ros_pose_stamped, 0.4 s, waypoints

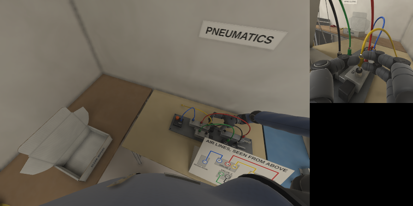R 568 -414 105, -8 99 -9, 99 9 10, 4, tips 0 -15 159, 15 11 160, -15 12 161. Base. Camera 130 -9 922, 60 2 -80, 2 -100 -1
pose: {position: {x: 0.5677, y: -0.4137, z: 0.1050}, orientation: {x: -0.473, y: -0.568, z: -0.480, w: 0.473}}
gripper: {position: 0.0038}
thumb: {thumb_x: 0.0000, thumb_y: -0.0147, thumb_z: 0.1593}
index: {index_x: 0.0152, index_y: 0.0115, index_z: 0.1598}
middle: {middle_x: -0.0152, middle_y: 0.0118, middle_z: 0.1608}
base: {forward: 0.0000, left: 0.0000, turn_left: 0.000}

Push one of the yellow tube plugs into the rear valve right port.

pose: {position: {x: 0.5677, y: -0.4068, z: 0.0981}, orientation: {x: -0.473, y: -0.567, z: -0.481, w: 0.473}}
gripper: {position: 0.0000}
thumb: {thumb_x: 0.0000, thumb_y: -0.0015, thumb_z: 0.1511}
index: {index_x: 0.0152, index_y: 0.0025, index_z: 0.1546}
middle: {middle_x: -0.0152, middle_y: -0.0002, middle_z: 0.1547}
